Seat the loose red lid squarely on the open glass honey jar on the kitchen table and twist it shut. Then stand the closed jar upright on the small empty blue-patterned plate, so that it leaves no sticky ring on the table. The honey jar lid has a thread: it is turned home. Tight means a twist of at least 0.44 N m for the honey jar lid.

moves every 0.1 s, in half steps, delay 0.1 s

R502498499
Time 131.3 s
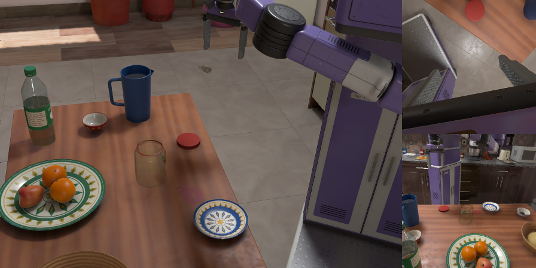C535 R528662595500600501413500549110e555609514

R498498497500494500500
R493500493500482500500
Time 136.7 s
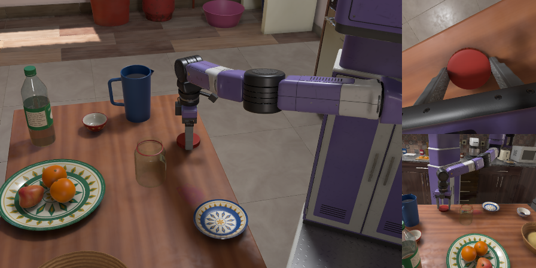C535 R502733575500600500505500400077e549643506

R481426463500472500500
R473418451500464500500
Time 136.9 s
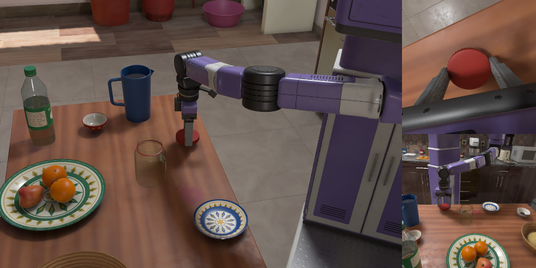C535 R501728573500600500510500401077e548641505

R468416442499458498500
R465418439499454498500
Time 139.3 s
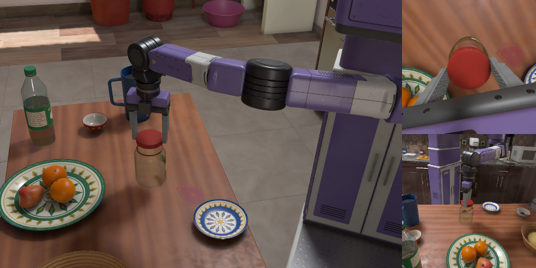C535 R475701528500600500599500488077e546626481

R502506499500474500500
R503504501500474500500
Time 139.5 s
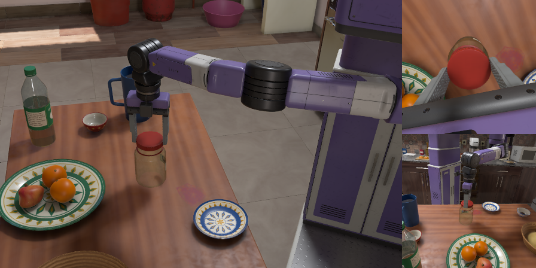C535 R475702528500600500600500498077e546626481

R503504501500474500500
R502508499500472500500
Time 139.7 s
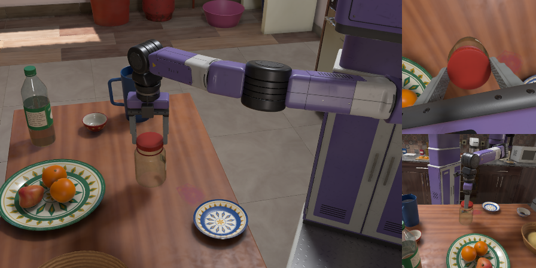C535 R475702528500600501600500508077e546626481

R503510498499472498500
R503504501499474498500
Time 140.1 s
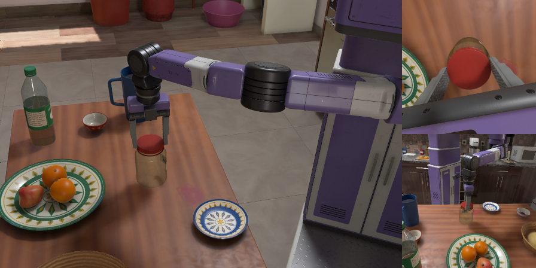C535 R475705528500600500597500526077e546627482

R502500496498490501500
R502500499500496500500
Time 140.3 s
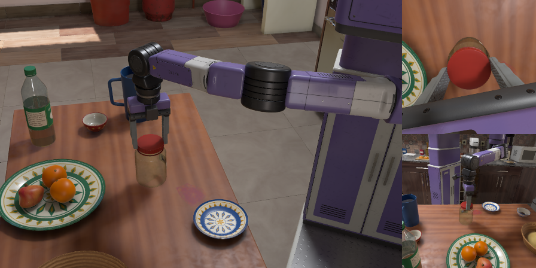C535 R475705528500600500594500533077e546627481

hold
hold
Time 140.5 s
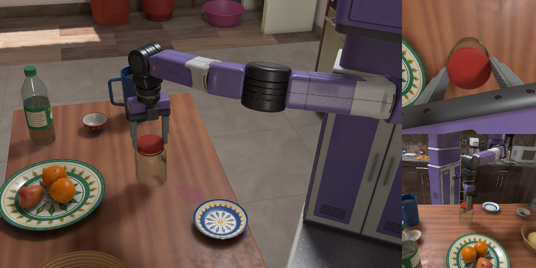C535 R475705528500600500594500534077e546627481

R502496499
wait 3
R502496499500500500511
hold
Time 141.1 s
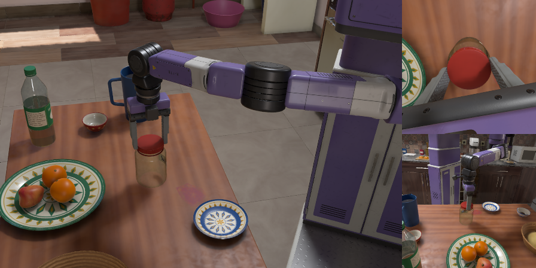C535 R475705528500600500594500534077e546627481

hold
hold
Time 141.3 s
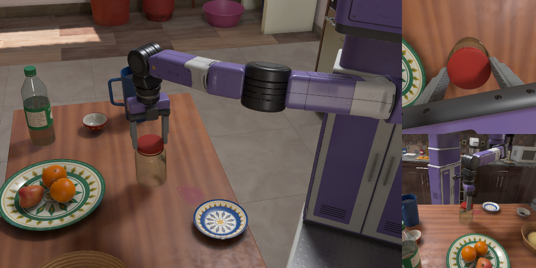C535 R475705528500600500594500534087e546627481

hold
R503486501
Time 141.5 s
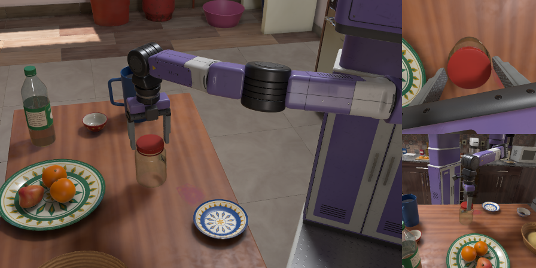C535 R475705528500600500594500534088e546627481

R503472501
R503472501
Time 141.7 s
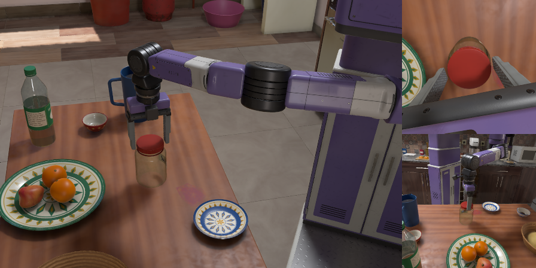C535 R475703528500600500594500534088e546626481

R503484501
R503492501
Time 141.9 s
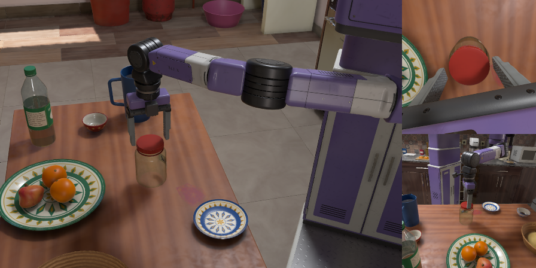C535 R475700528500600500594500534088e546625481

hold
R503496501500500500468
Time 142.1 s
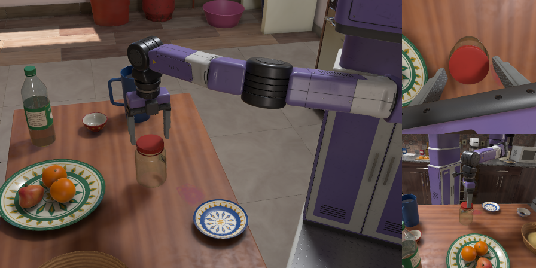C535 R475700528500600500594500534088e546625481

hold
hold
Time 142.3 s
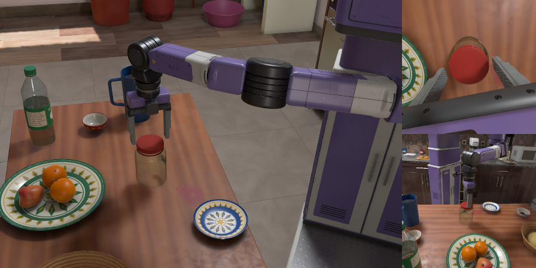C535 R475700528500600500594500534088e546625481

R502498499
hold
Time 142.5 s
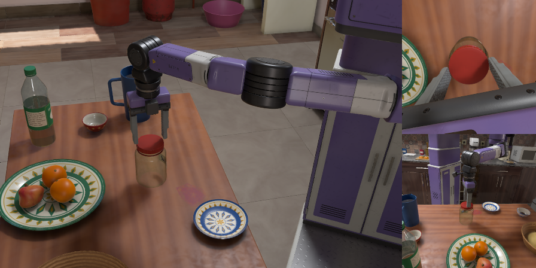C535 R475700528500600500594500534055e546625481

hold
R501500502
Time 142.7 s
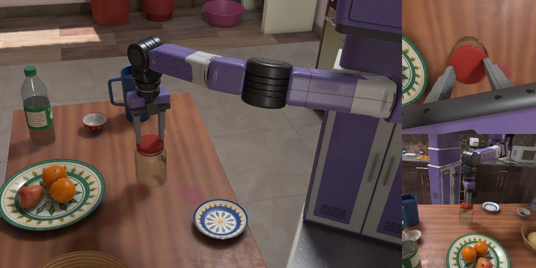C535 R475700528500600500594500534056e546625481

R501506502
R503510501
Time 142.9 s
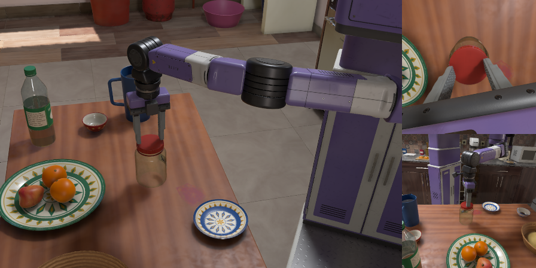C535 R475701528500600500594500534056e546625482

hold
hold
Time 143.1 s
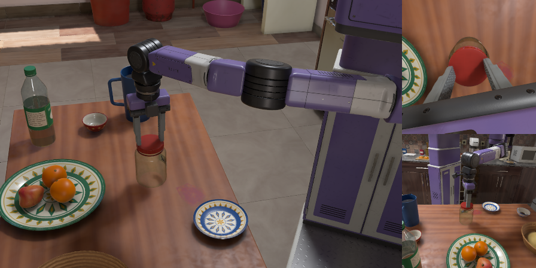C535 R475702528500600500594500534056e546626481

R502498499
R502502499500504500500
R502508499500512500500
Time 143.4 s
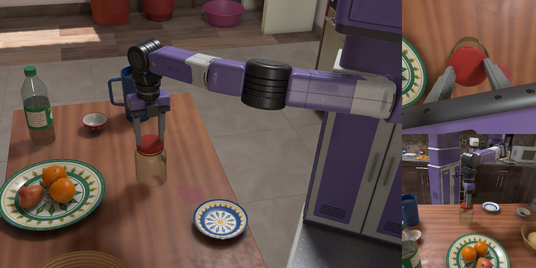C535 R475702528500600500594500534055e546626481

R502514499500522500500
R502520499500532500500
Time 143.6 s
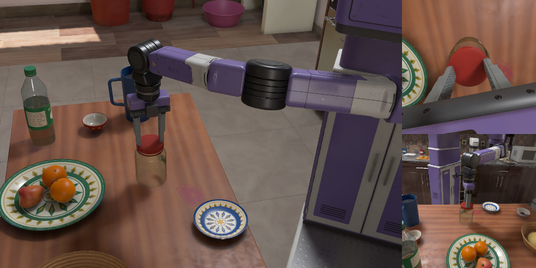C535 R475702528500600500596500529055e546626481

R502526499500550500500
R502532499500568500500
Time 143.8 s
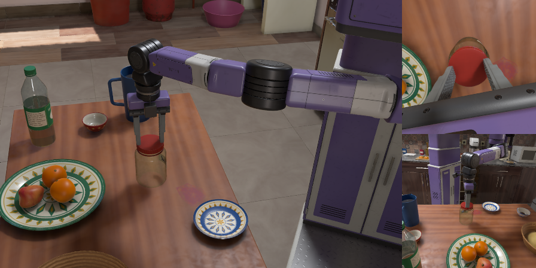C535 R475702528500600500599500515055e546626481

R502536499500578500500
R502538499500584500500
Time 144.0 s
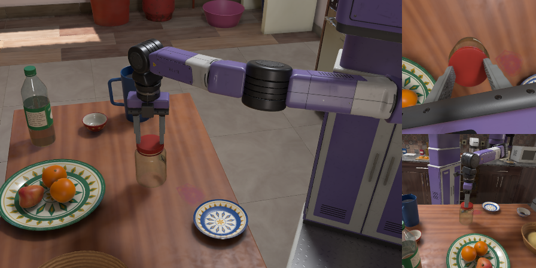C535 R475702528500600500599500488055e546627481

R500540500500586500500
R500540500500586500500
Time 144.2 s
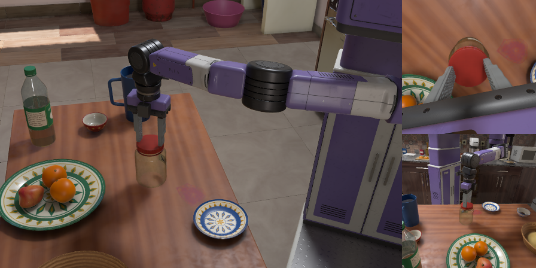C535 R475702528500600500594500465055e546627481

R500540500500586500500
R500540500500586500500
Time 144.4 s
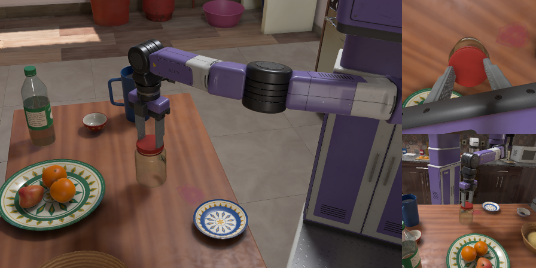C535 R475702528500600500578500437055e546628481

R498540501500586500500
R498540501500586500500
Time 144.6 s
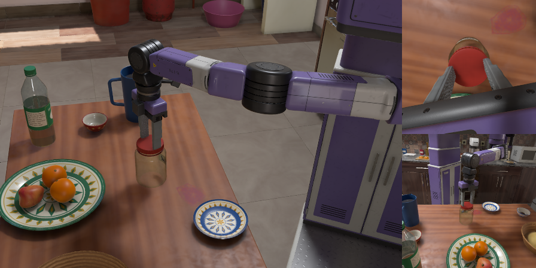C535 R475702528500600500547500412055e546628481

R498542501500586500500
R498542501500586500500
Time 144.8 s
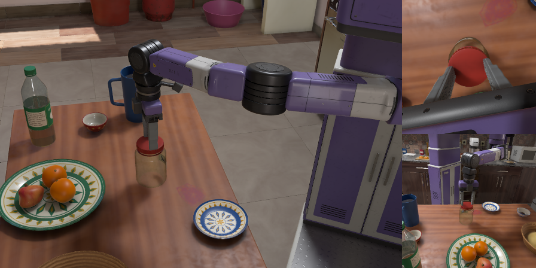C535 R475702528500600500517500401055e546629481

R498540504500586500500
R498540504500586500500
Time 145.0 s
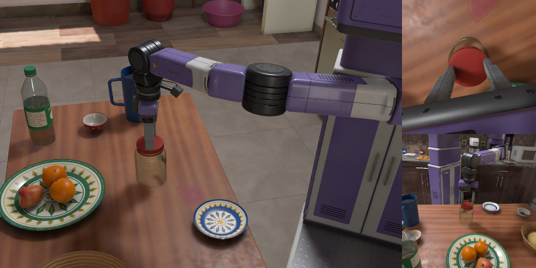C535 R475702528500600500493500400055e546629481

R498540504500586500500
R498542504500586500500
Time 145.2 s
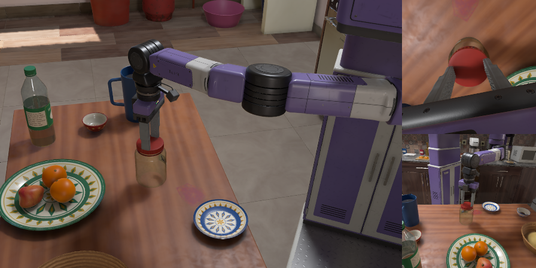C535 R475703528500600500462500408055e546629481

R499540506500586500500
R499540506500586500500
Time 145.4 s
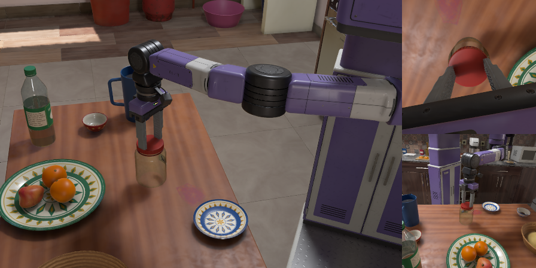C535 R475703527500600500435500424055e546630481

R499542506500588500500
R499542506502588499500
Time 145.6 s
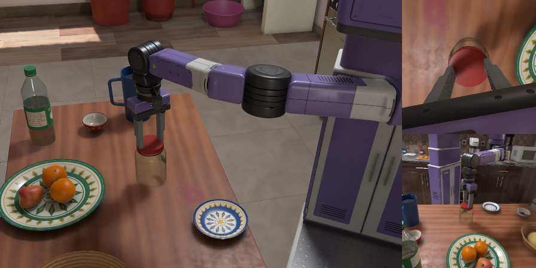C535 R475703527500600499410500456055e546630481

R502542506502586499500
R502540506500586500500
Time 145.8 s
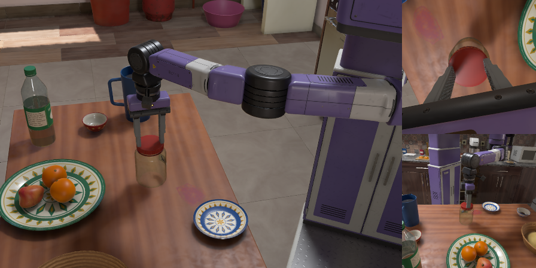C535 R475703527500600500401500487055e546630481

R502542506500586500500
R502542506502582499500
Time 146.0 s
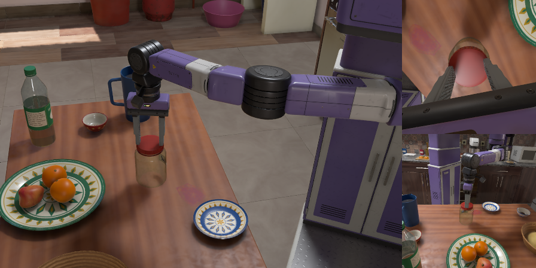C535 R475703527500600499402500518055e546631481

R502542506502574499500
R503542505500560500500
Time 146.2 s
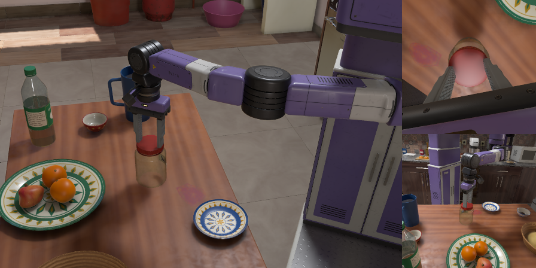C535 R475703527500600500408500540055e546631481

R503542505500546500500
R503542505502540499500
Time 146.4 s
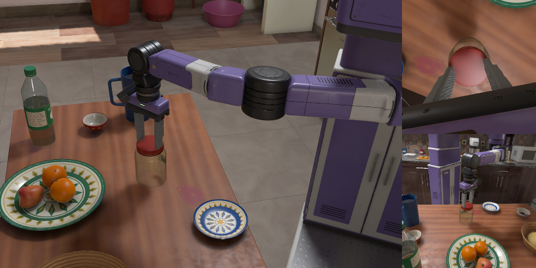C535 R475703527499600500420500560055e546631481

R503542505502538499500
R503542505500538500500
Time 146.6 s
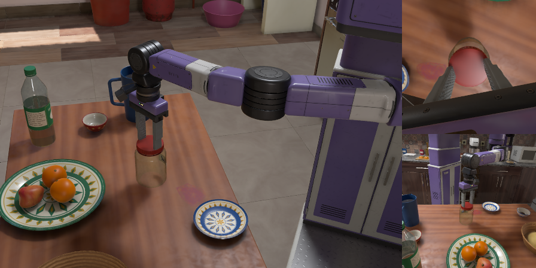C535 R475703528499600500432500573055e546631481

R503542505500538500500
R505542504502530499500
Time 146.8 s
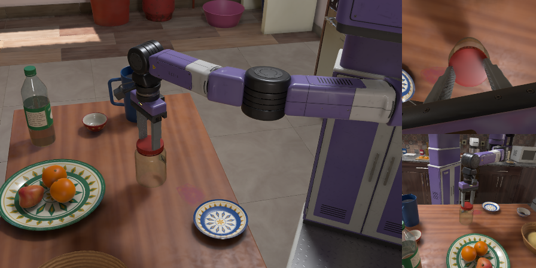C535 R475703528499600500442500581055e546631480

R505542504501520497500
R505542504499516498500
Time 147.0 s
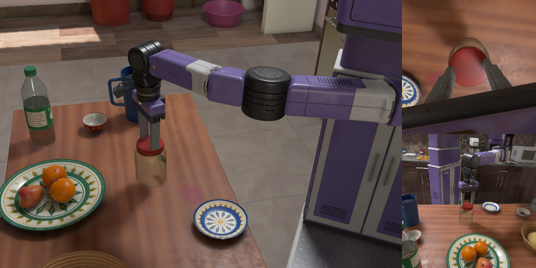C535 R475703528499600500448500585055e546631480

R498500501500500500500
hold
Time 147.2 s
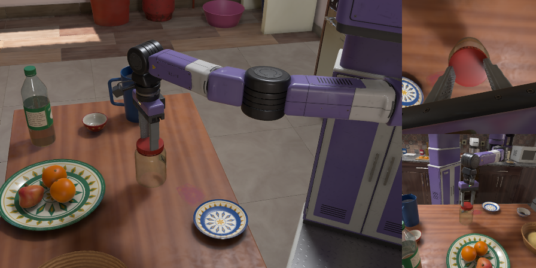C535 R474703528499600500452500587055e546631481

R500502500
hold
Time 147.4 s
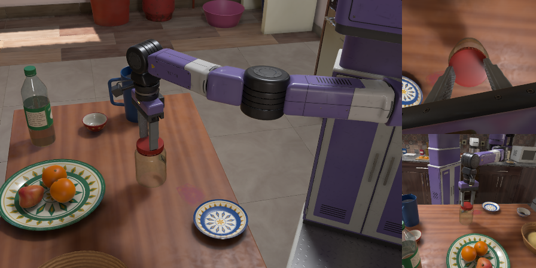C535 R474703528500600500449500586056e546631481

hold
hold
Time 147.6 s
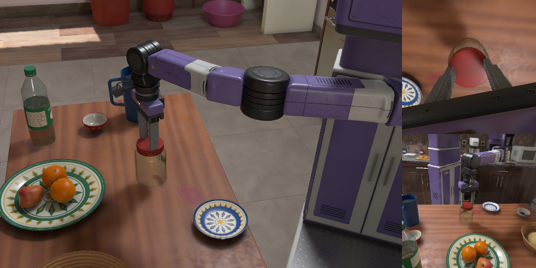C535 R474703528500600500450500586056e546631481

R503504501
R503510501
R503516501500504500500
R503522501500506500500
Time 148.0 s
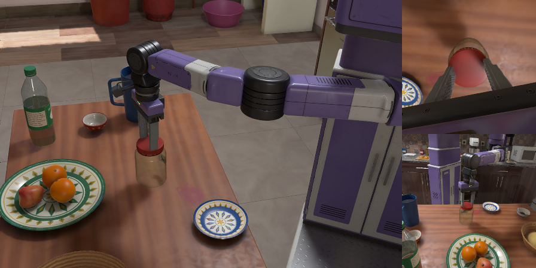C535 R474703528500600500450500586056e546631481

R504528500500512500500
R504532500499518498500
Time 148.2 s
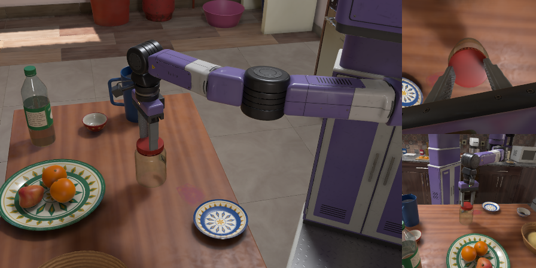C535 R474703528499600500451500587056e546631481

R503536498499520498500
R503538498500522500500
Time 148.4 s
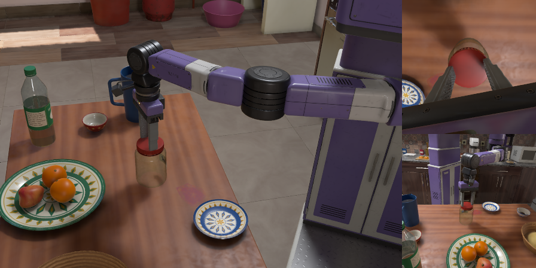C535 R474703528499600500457500590056e546631481

R503540498500518500500
hold
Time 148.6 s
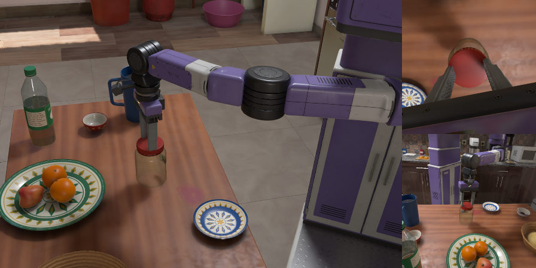C535 R474703528499600500461500592056e546631481

hold
R502500499
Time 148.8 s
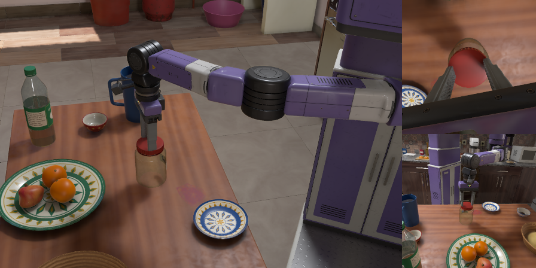C535 R474703528499600500463500593056e546631481

R503500498499506498540
R502500499500504500540
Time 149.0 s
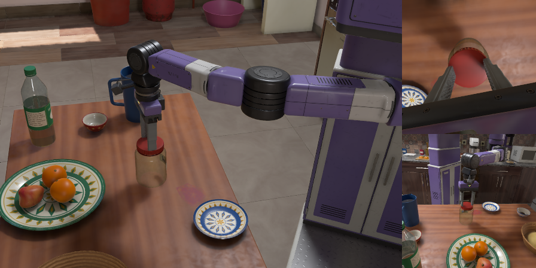C535 R474703528500600500464500593056e546631481

R503500498500502500540
R502500499500502500540
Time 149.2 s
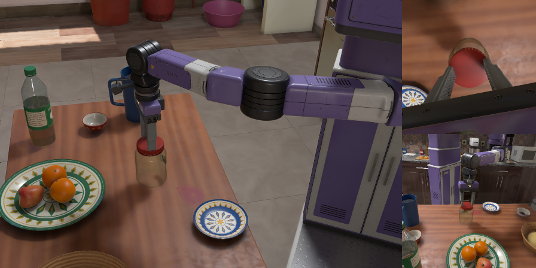C535 R474703528500600500465500594057e546631481

R501500502500502500530
R503500501
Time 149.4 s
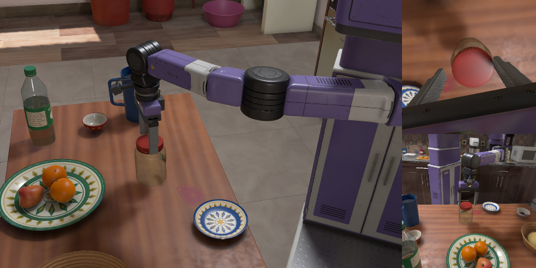C535 R474703528500600500465500594103e546631481

hold
hold
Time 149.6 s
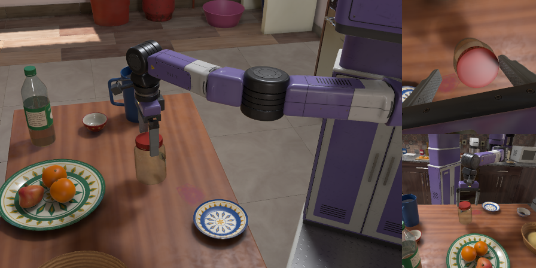C535 R474703528500600500466500594110e546631481

R502500499498500501500
R500504500497504507500
